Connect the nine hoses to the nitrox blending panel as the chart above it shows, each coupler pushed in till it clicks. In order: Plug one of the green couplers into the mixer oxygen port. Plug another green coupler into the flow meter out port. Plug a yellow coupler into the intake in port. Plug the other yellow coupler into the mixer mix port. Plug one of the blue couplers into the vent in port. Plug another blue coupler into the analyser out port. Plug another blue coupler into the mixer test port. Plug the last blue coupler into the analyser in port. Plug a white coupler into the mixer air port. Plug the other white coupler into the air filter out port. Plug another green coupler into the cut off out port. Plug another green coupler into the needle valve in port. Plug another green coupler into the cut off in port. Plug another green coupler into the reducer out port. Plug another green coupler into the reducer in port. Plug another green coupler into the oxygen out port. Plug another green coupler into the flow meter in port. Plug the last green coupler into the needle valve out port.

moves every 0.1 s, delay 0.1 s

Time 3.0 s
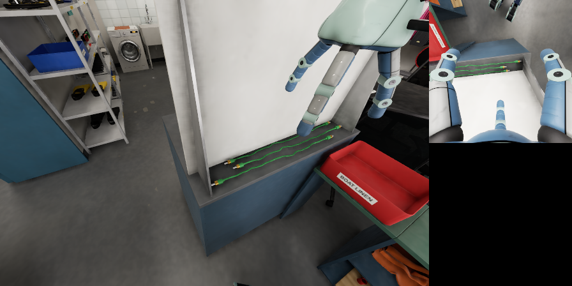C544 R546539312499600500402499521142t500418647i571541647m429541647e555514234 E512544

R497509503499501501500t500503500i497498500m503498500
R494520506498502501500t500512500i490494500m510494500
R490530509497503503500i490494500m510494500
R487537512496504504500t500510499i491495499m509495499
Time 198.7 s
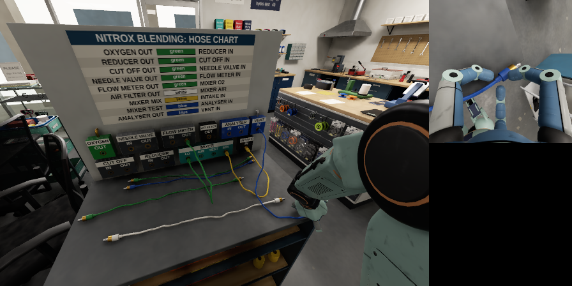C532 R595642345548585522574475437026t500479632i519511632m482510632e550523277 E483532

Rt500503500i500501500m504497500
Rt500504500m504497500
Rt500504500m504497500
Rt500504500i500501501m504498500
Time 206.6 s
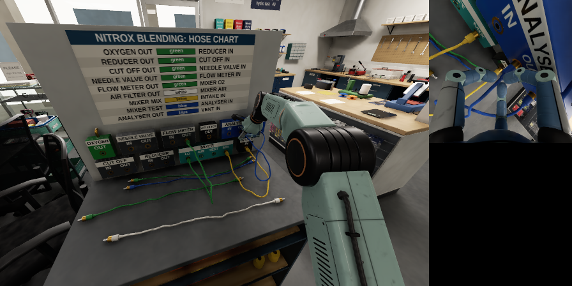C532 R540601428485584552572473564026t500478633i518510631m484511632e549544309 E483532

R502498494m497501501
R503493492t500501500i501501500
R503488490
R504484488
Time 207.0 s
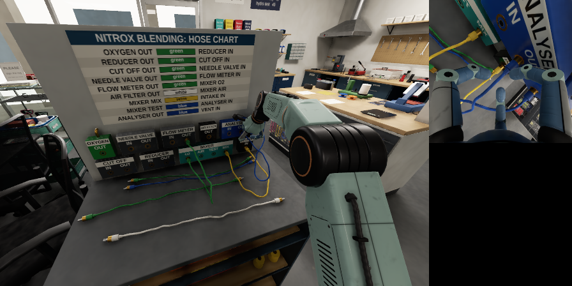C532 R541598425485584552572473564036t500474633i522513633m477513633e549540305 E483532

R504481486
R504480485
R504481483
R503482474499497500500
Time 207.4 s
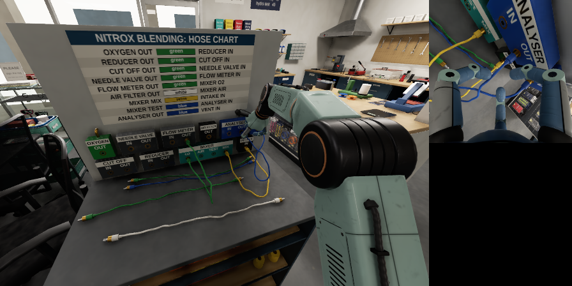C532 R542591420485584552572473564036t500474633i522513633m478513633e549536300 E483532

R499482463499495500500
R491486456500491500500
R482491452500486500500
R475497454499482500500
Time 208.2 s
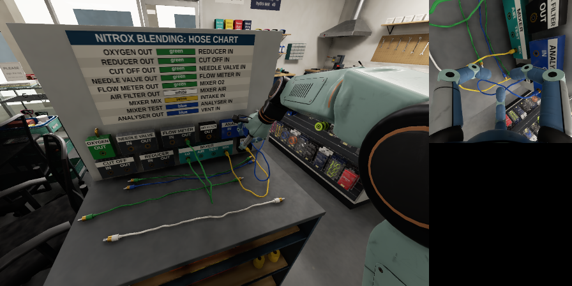C532 R526584384467584543542472587036t500474633i522513633m478513633e547520270 E483532

R457506468499475500500
R456506471499475500500
R455507472499474500500
R453508473499474500500
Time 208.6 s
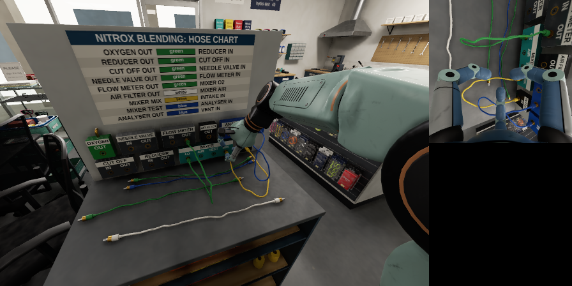C532 R510586371456585530512472595036t500474633i522513633m478513633e546520267 E483532

R453508474499475501500
R453508475499477501500
R452508476499478500500
R450508477500479500500
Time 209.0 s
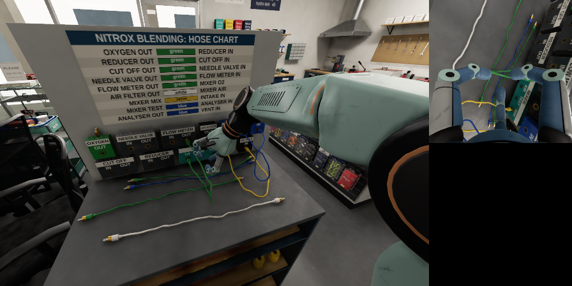C532 R488590358448585510474473593036t500474633i522513633m478513633e543521270 E483532

R451508478500481501500
R459506481499485501500
R465505484499489501500
R475504489500493500500
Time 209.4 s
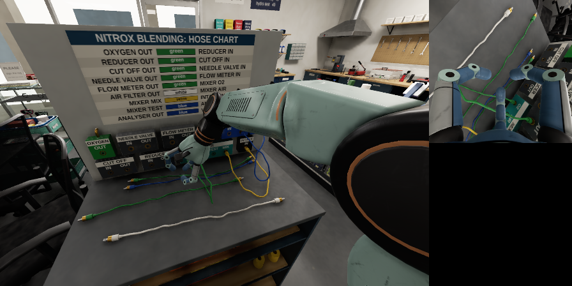C532 R469593348447585496451473583036t500474633i522513633m478513633e539523275 E483532

R483503493500496500500
R491501497500498501500
R497501499
hold
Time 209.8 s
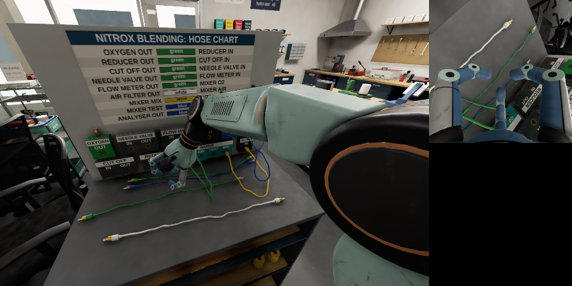C532 R462594346447585494447473580036t500474633i522513633m478513633e538523276 E483532

hold
hold
B500504500
B500511500
B501519500
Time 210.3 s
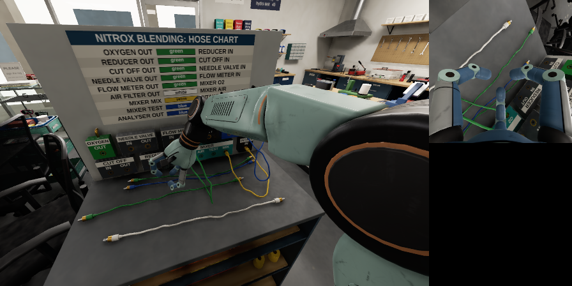C532 R462594346447584494447473580036t500474633i522513633m478513633e536524275 E483532

B501525500
B501529500
B502532499
B502533499
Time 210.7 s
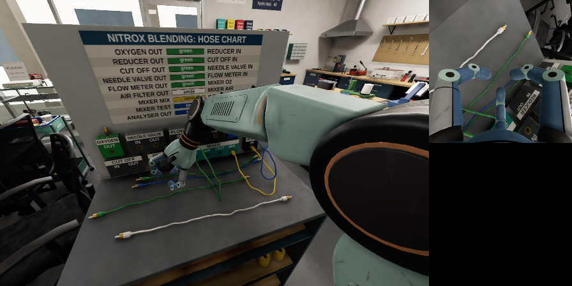C532 R462594346447585494447473580036t500474633i522513633m478513633e538523276 E483532

B501531500
B501527500
B501523500
B501516500
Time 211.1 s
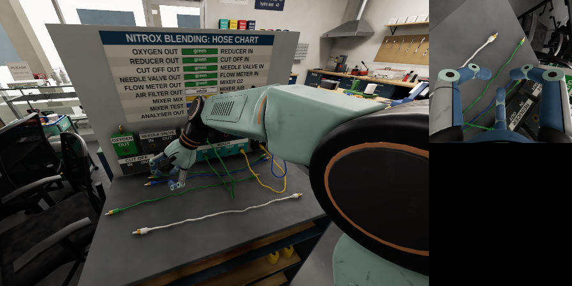C532 R462594346447585494447473580036t500474633i522513633m478513633e538523276 E483532

B500509500
hold
hold
hold
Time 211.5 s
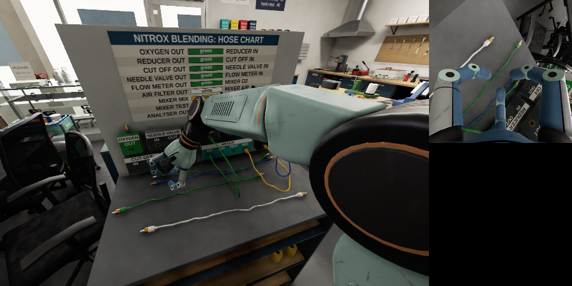C532 R462594346447585494447473580036t500474633i522513633m478513633e538523276 E483532

hold
hold
hold
R497506509
R494512518
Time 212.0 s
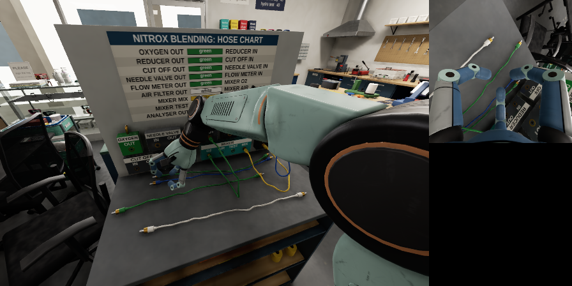C532 R462594346447585494447473580036t500474633i522513633m478513633e538523276 E483532

R490519528
R488524535
R486529540
R485531542
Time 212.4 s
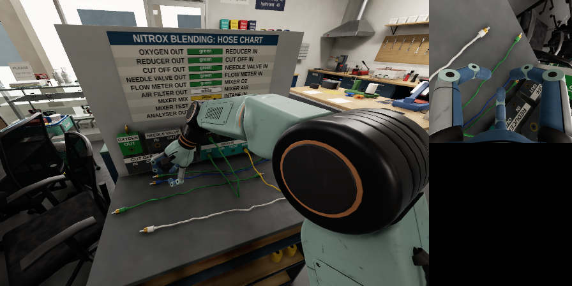C532 R458603359447585493447473580036t500474633i522513633m478513633e530533291 E483532

R484533542
R483534541
R481535539
R481536537
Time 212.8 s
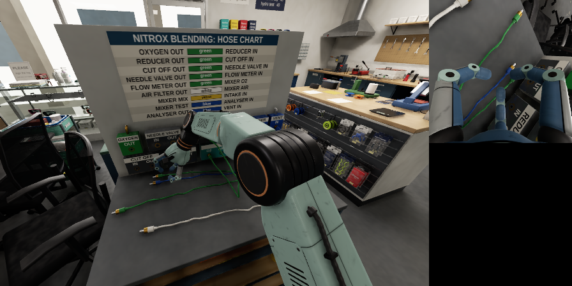C532 R450618377448585493447474580036t500474633i522513633m478513633e521550308 E483532

R482533529
R484528520
R487522512
R490515506
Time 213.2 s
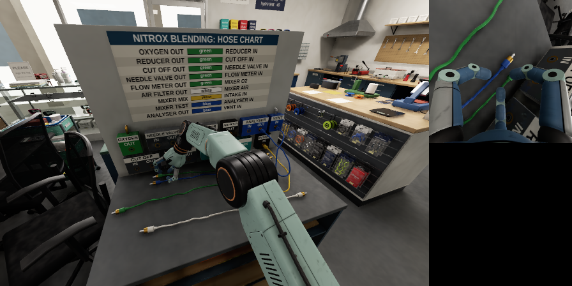C532 R443631388447585493447474580036t500474633i522513633m478513633e515566317 E483532

R495507502500501500500
R498503500
hold
hold
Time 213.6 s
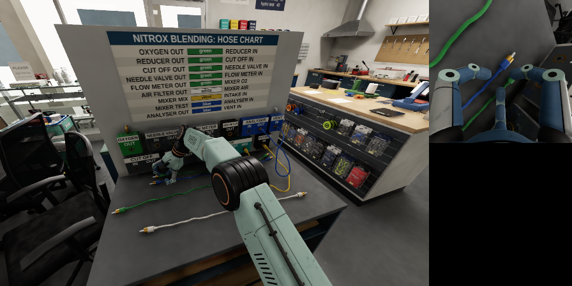C532 R441634389448585493447474581036t500474633i522513633m478513633e514568317 E483532

R497501499501497500500
R494502499502494499500
R492504499503493499500
R493505499503493499500
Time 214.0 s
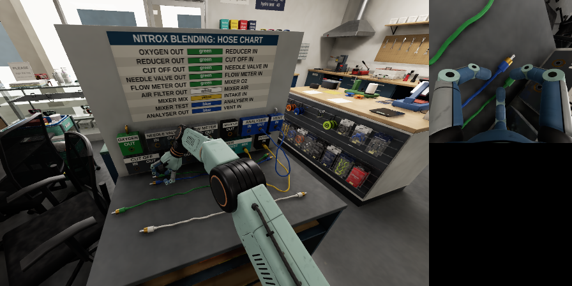C532 R439635389449585492443473577036t500474633i522513633m478513633e513570318 E483532

R494506499503492500500
R495508499503492500500
R495511499502495500500
R495513499501498500500
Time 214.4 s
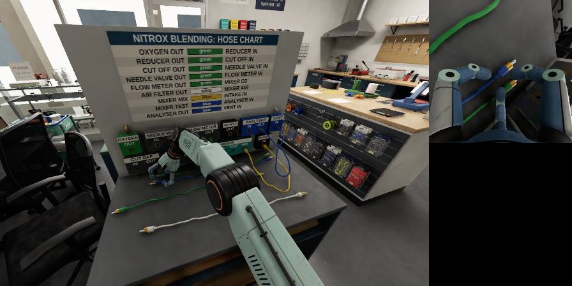C532 R437638388450586490434470569036t500474633i522513633m478513633e511575319 E483532

R496512500
R498509500
R500506500
Rm499499500
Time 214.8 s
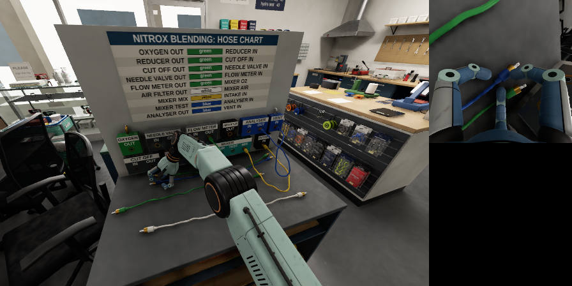C532 R436642388450586490434469568035t500475632i522513633m478514633e510577319 E483532

hold
hold
Rt500505500i496497500m504496500
hold
Ri496498500
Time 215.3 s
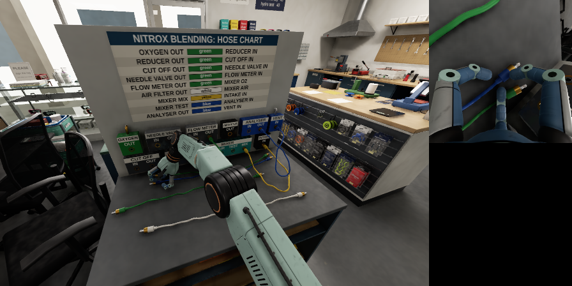C532 R436642388450586490434469568034t500476632i522512633m479514633e510577319 E483532

Rt500503500i495498500m504496500
Rt500503500i495498500
Rt500503500i495497500m504496500
Rt500503500m504497500
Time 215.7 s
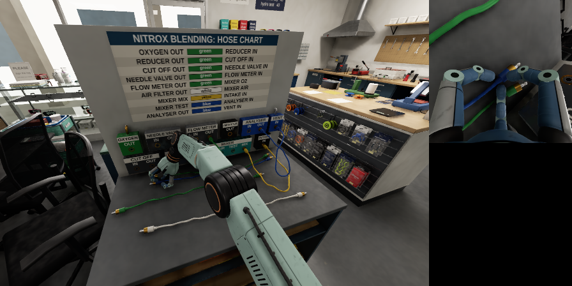C532 R436642388450586491434469568022t500482632i517510633m485510633e510577319 E483532

Rt500504500i495497500m504497500
Rt500504500i499499499m504497500
Rt500504500m500499500
Rt500504500
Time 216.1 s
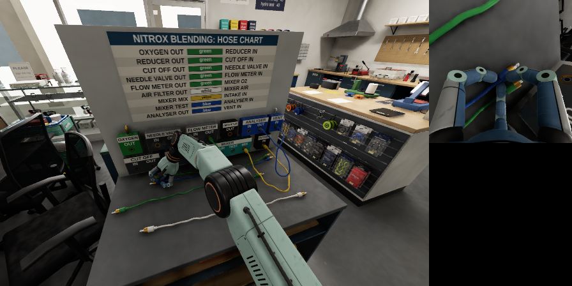C532 R436642388450586491434469568016t500486632i516510633m488508633e510577319 E483532

Rt500504500i500499500
Rt500504500
Rt500499500
Rt500503498i495497498m505496497
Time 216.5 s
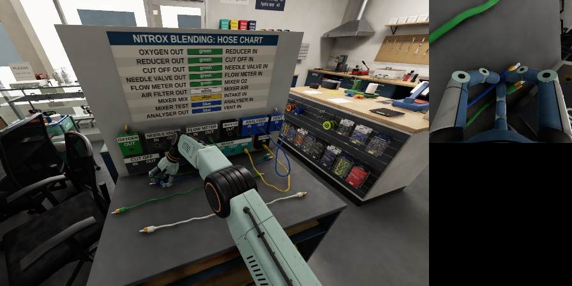C532 R436642388450586491434469568013t500490633i516510632m488508633e510577319 E483532

hold
Rt500503498
Rt500504497
Ri495497498m506495496
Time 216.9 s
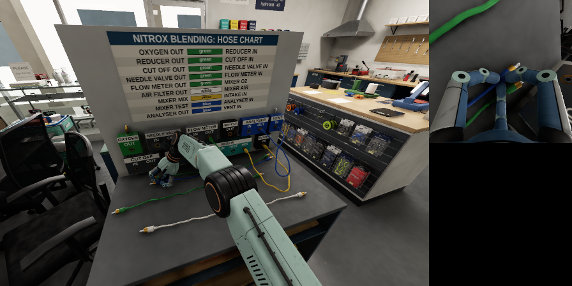C532 R436642388450586491434469568012t500490633i514509631m489508633e510577319 E483532

Rt500505497i495497498m507494495
Ri495497498
R501497500t500506496i495497498m508494494
R505486501500500500500i495497498m509493494
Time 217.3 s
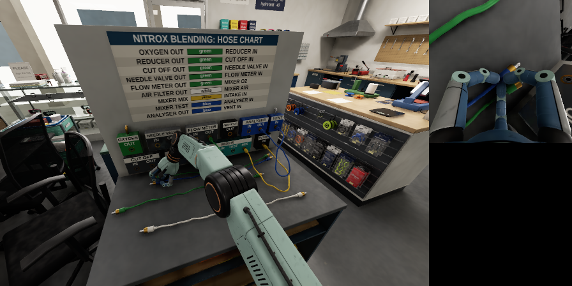C532 R436641388450586490434469568009t500490633i511507629m489509633e510577319 E483532

R508472500500500501500t500507495i495497498m510492493
R509460496500500502500t500508495i496497498m509492493
R506454490499501504500i497498498m510492492
R503450485498501506500t500509494i497498498m511491491
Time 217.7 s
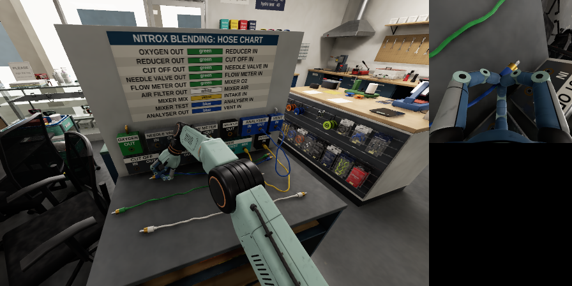C532 R439626386447584491435467569003t500491632i506504627m491508632e514567316 E483532

R500449480497501507500t500510494i496497498
R499450478497501507500t500510493i495497497m512490490
R497450477497501508500t500511493i495496497m513489489
R497451477497501508500t500511492i494495496m514488488
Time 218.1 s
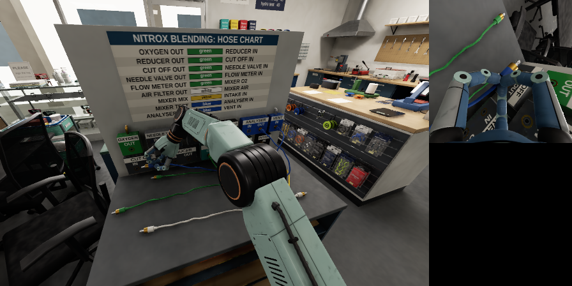C532 R438604377438577489441462571002t500492633i506504628m492509633e519552308 E483532

R497451477497501508500
R496451476497501509500t500513491i492495494m515487486
R496452475497501509500t500514490i492494493m516487485
R496451475497501509500
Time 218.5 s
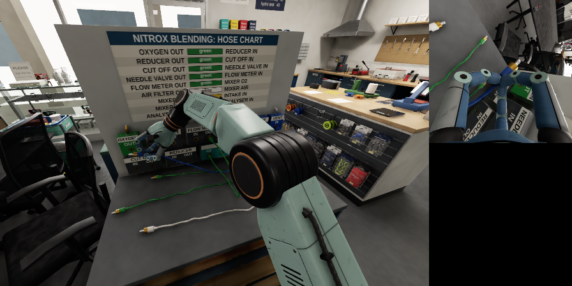C532 R436585368429569488447459574002t500492633i505504628m492508633e522543301 E483532

R495452475497501509500t500514489i491493492m517486484
R495452476497501509500
R495451475497501509500
R496452475497501509500t500515489
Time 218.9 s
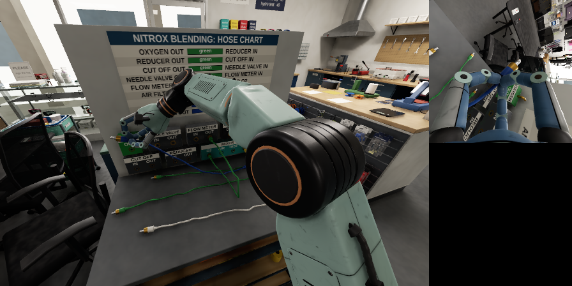C532 R434561356419558487455455577002t500492633i505504628m492509633e528533290 E483532

R496453475497502509500
R496451475497502509500
R497452475497502509500m517486483
R498452474497503509500i490493492
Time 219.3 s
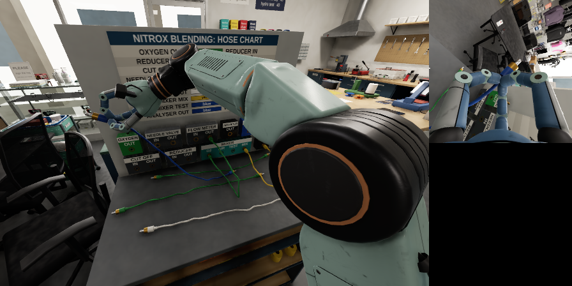C532 R432539345412546487464453580002t500493633i505505628m492509634e533527281 E483532

R498453474498503509500t500516488i489492491m518485482
R499451474498504509500t500517486i487491489m520484479
R502453475498506509500t500519484i485490486m522483476
R506455474498509509500t500520483i485489485m523482475
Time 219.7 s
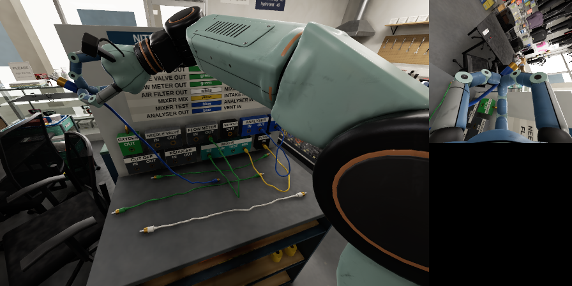C532 R431521335407535491474452583001t500493634i505505628m492509634e537523274 E483532

R514470480498513506500
R525494492497516501500i485489485
R533515504496517498500m523482474
R537527511496517495500
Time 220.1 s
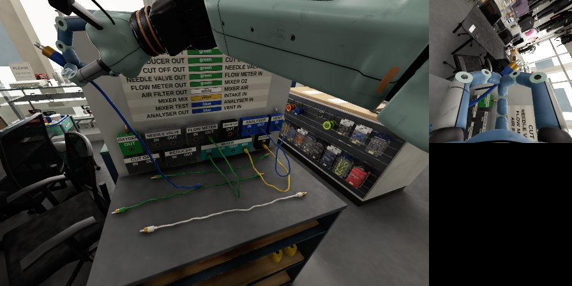C532 R441514331405530512497455589001t500493634i505505628m492509634e550517255 E483532

R538533513495516493500
R538534514494515493500
R538535515494515493500
R538536516494514493500
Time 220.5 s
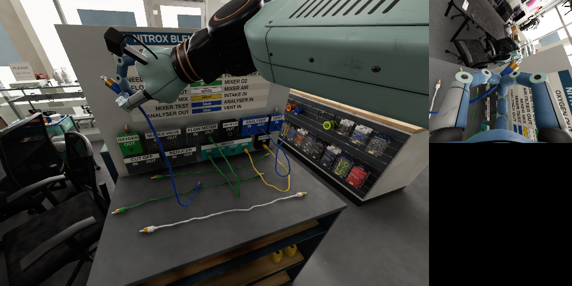C532 R458529337413540530514462591001t500493634i505505628m492509634e556516244 E483532

R537536516494513493500
R537536516494513492500
R537536517494513492500
R537535517494513493500
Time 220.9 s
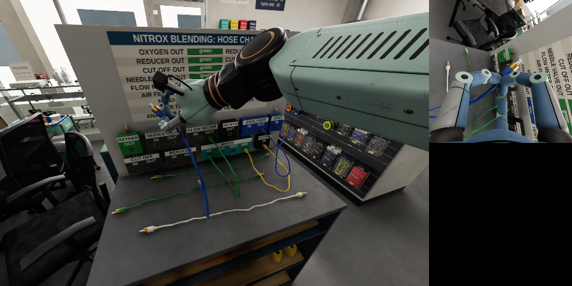C532 R475545344425551542528468590001t500493634i505505628m492509634e556516238 E483532

R537536517493513493500
R537537517493513493500
R536537518494512493500
R536537518494512493500
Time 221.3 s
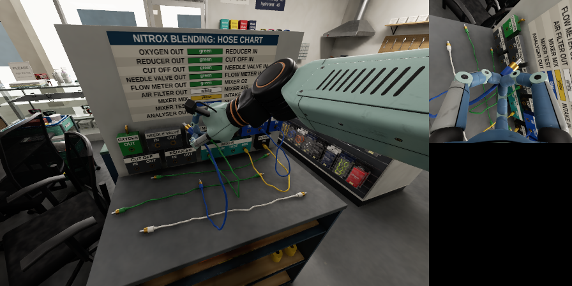C532 R489558350436560549540472587001t500493634i505505628m492509634e554516237 E483532

R536537518493513493500
R535536518493513493500
R536537519494512493500
R535538519494512493500
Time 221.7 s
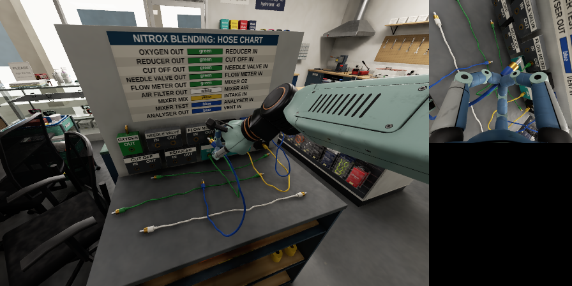C532 R507577359453571553555476580001t500493634i505505628m492509634e550516242 E483532

R535538520493512493500
R534537521493512493500
R534537522494512493500
R533538523494512493500
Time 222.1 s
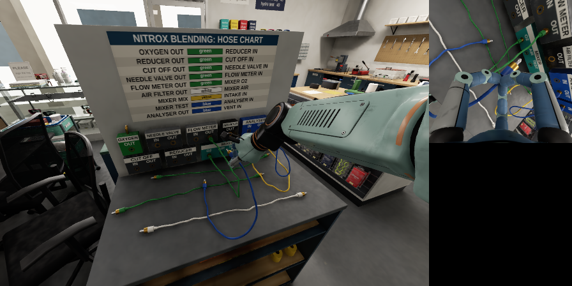C532 R523593368469580552566478572001t500493634i505505628m492509634e547517253 E483532

R532538524494512493500
R530538526495511494500
R528539528495511494500
R524538531495510494500
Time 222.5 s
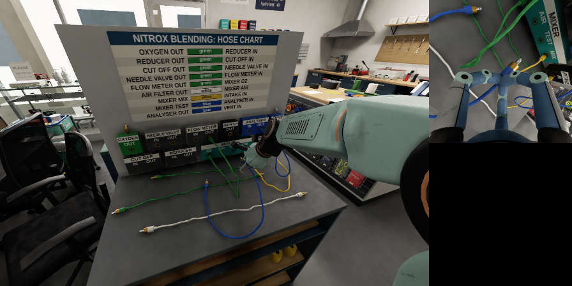C532 R535608377483585549574478564001t500493634i505505628m492509634e547519264 E483532

R515537536496508495500
R504533542498505497500
R494528546500503498500
R487524549
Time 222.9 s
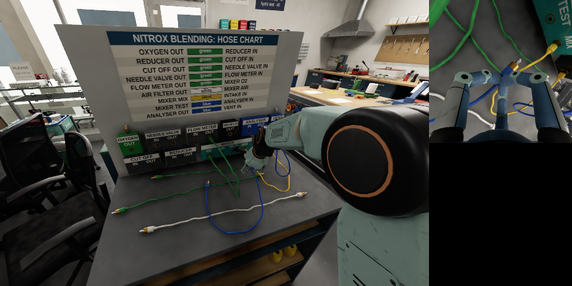C532 R540623393492589545579477557001t500493634i505505628m492509634e546526284 E483532

R484517547
R486509541
R489504532
R491501523
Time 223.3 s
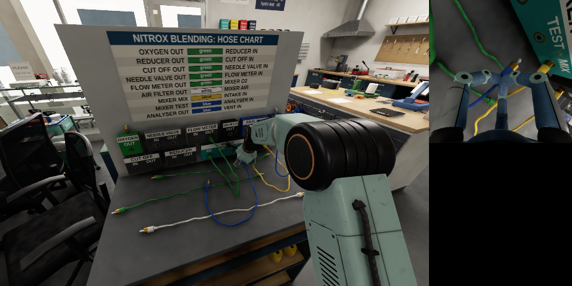C532 R535629411494589546579477557001t500493634i505505628m493509634e544538302 E483532

R495500514t500518484i486490487m522483476
R498499506t500515489i490492492m518485483
hold
Rt500515488m518485482
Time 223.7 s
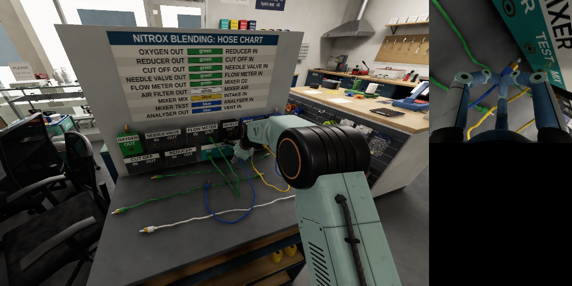C532 R533629416493589546579477557001t500493634i505505629m493509634e543542307 E483532

Rt500516488
R499500501i489492491
R498499503501499501500
R498499505
R498499505502499500500t500516487
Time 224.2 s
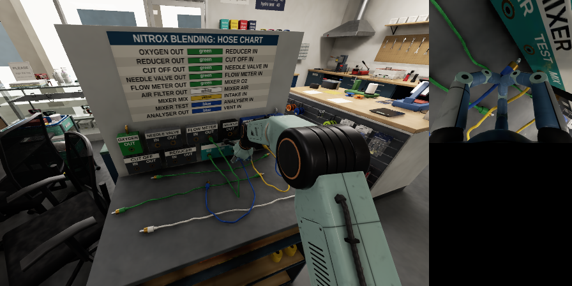C532 R532629417492588547579477557001t500493634i505505629m493509635e543543307 E483532

R498499505502499500500
R498499505502498500500
R498499505
R497499505502499501500
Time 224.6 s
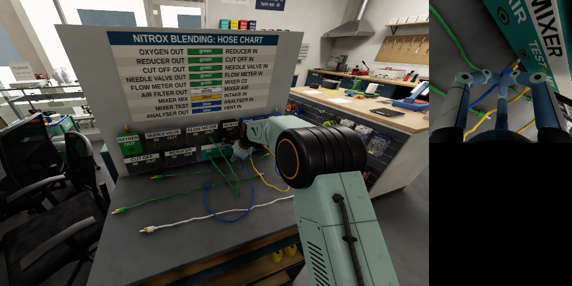C532 R531628419491587549578475558001t500493634i505505629m493509635e543543308 E483532

R497499505
R499500505
R499500505
R498500505
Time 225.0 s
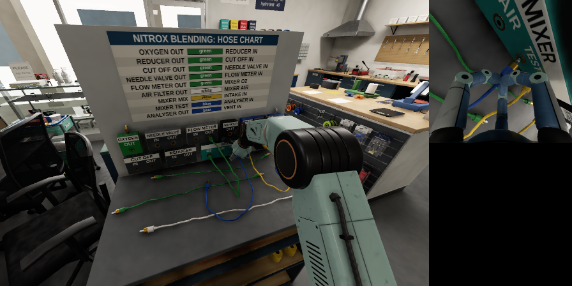C532 R530628422490586550577475558001t500493634i505505629m493509635e543544309 E483532

R498500505
R498500506t500517486i488491489m519484480
R498500507t500518484i486490487m521483477
R498501508t500520483i485489485m523482475
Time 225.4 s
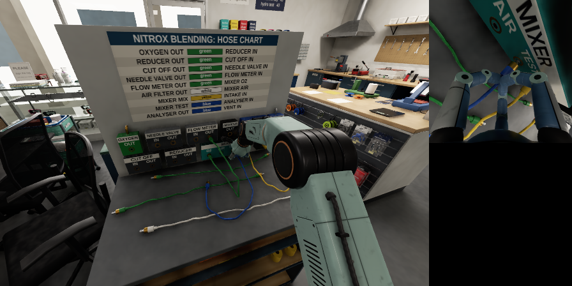C532 R530628424490586550577475558001t500493634i505505629m493509635e543546311 E483532

R498500508t500521482i484489484m524481473
R497500509
R496500510
R496501510
